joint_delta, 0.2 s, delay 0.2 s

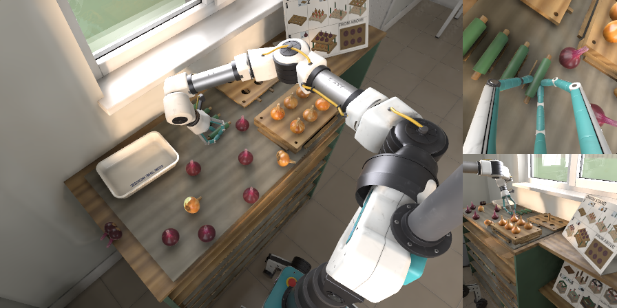R joints 88 28 -103 68 -106 98 53, 594 -259 29, -10 -49 -87, -98 20 0, 14, tips 0 -23 200, 6 5 199, -6 6 199. Torso joints 364. Base. Camera 136 308 969, 32 -46 -83, -83 -56 -1

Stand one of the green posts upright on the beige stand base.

R532540508549513524496486t500513497i498496499m502491498 B500500500
